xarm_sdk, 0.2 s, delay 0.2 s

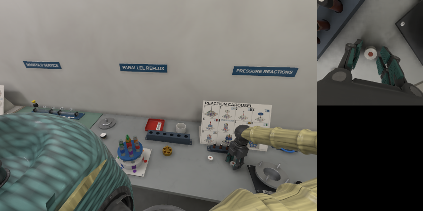R 679 -452 24, -1 0 -100, -80 -61 1, 48. Base. Camera 24 -238 789, 79 29 -54, 32 -95 -4
arm.set_servo_cartesian([678.7, -452.4, 24.5, 179.7, 0.2, -52.7])
arm.set_gripper_position(364)
base.move(0.0, 0.0, 0.0)

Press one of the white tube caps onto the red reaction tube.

arm.set_servo_cartesian([677.6, -452.6, 21.0, 179.6, 0.3, -52.7])
arm.set_gripper_position(113)
base.move(0.1, 0.0, 0.0)
